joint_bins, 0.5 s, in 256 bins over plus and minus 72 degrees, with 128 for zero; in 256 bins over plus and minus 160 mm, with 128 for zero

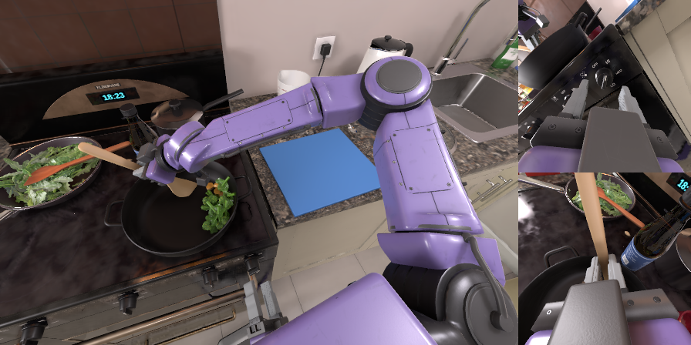R joints 116 28 66 109 -110 -36 50, 553 65 1046, 57 59 -58, 81 -52 27, 16. L joints -12 13 94 106 106 -90 64, 239 -90 848, 99 -17 0, -11 -63 -77, 56. Torso joints 733. Base. Head -26 50. Camera 120 -34 1445, 58 -28 -77, -44 -90 0

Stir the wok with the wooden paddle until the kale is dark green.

137 120 125 131 143 95 168 0 128 128 128 128 128 128 128 152 129 128 128 128 128 128
